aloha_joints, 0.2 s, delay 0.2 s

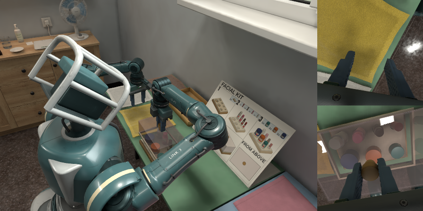R joints 112 8 -94 96 -68 87 -86, 374 47 166, 0 0 -100, -13 -99 0, 25. L joints 94 63 -77 114 98 -105 -39, 399 284 150, 0 1 -100, -100 1 0, 50. Torso joints 250. Base. Camera -69 -556 823, 47 66 -59, 82 -58 1
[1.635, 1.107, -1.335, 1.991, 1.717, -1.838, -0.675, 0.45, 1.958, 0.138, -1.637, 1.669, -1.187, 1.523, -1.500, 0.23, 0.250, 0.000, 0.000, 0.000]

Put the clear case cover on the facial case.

[1.638, 1.106, -1.334, 1.990, 1.719, -1.841, -0.674, 0.45, 1.941, 0.136, -1.684, 1.692, -1.210, 1.470, -1.493, 0.17, 0.248, 0.000, 0.000, 0.000]
